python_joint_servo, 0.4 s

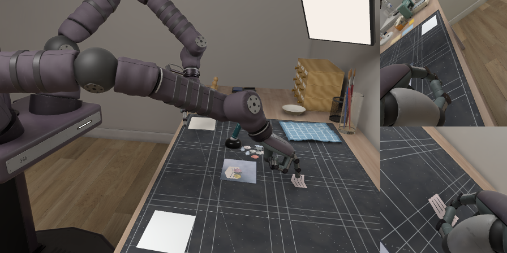R joints -11 84 27 51 -78 33 39, 796 132 25, -1 0 -100, 91 42 -1, 0, tips 33 82 99, 22 121 137, 5 28 70, -9 30 61, -22 31 56. L joints 54 25 27 108 11 47 -109, 443 393 75, 0 0 -100, -34 94 0, 0, tips 32 -82 97, 22 -121 137, 5 -32 67, -9 -30 61, -22 -31 56. Torso joints 507. Camera 828 -732 509, -29 88 -37, 95 32 2
right.servo_j([-0.187, 1.463, 0.475, 0.895, -1.353, 0.573, 0.688])
right.gripper.move(0.000)
right.move_thumb(0.033, 0.082, 0.099)
right.move_index(0.022, 0.121, 0.137)
right.move_middle(0.005, 0.028, 0.070)
right.move_ring(-0.009, 0.030, 0.061)
right.move_little(-0.022, 0.031, 0.056)
left.servo_j([0.943, 0.440, 0.473, 1.886, 0.189, 0.814, -1.908])
left.gripper.move(0.000)
left.move_thumb(0.032, -0.082, 0.097)
left.move_index(0.022, -0.121, 0.137)
left.move_middle(0.005, -0.032, 0.067)
left.move_ring(-0.009, -0.030, 0.061)
left.move_little(-0.022, -0.031, 0.056)
torso.move(0.507)

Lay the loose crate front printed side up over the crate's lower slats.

right.servo_j([-0.201, 1.526, 0.490, 0.805, -1.341, 0.578, 0.642])
right.move_middle(0.005, 0.031, 0.067)
right.move_ring(-0.009, 0.029, 0.061)
right.move_little(-0.022, 0.030, 0.056)
left.move_thumb(0.032, -0.082, 0.096)
